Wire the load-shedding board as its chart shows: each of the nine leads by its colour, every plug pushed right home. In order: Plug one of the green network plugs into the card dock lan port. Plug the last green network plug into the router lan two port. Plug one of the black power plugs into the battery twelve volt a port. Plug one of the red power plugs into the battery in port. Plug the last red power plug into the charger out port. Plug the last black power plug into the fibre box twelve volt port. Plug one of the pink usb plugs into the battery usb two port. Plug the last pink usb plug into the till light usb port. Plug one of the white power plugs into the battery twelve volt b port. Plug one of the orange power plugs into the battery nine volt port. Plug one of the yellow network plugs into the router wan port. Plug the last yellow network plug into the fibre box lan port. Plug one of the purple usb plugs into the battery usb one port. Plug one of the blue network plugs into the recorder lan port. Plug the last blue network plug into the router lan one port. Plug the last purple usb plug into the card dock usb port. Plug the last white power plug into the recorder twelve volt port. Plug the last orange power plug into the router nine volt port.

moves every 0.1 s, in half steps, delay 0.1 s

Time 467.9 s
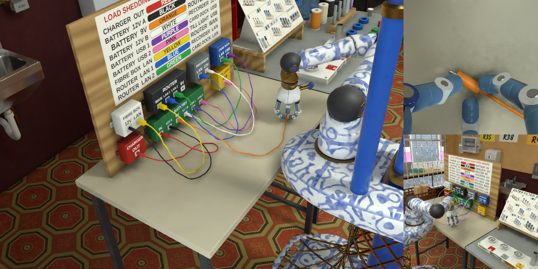C537 R571737590504598518478518404019t500482646i515509647m485508646e649665583

R499506502
R499506502
R500500500
hold
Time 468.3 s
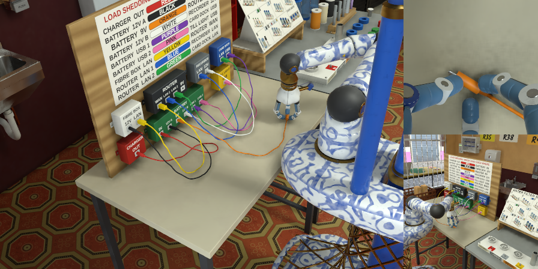C537 R570738590504598518478518404019t500482646i515509647m485508646e649665583

hold
Rt500500501
hold
hold
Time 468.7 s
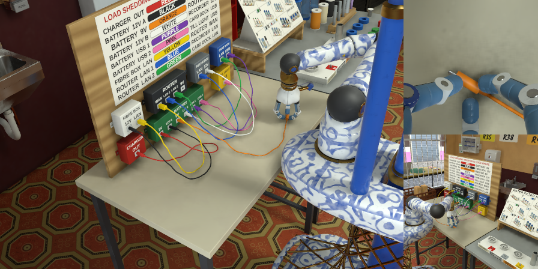C537 R570738590504598518478518404019t500482646i515509647m485508646e649665583

R500500500
Rt500499500
hold
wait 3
R502498501
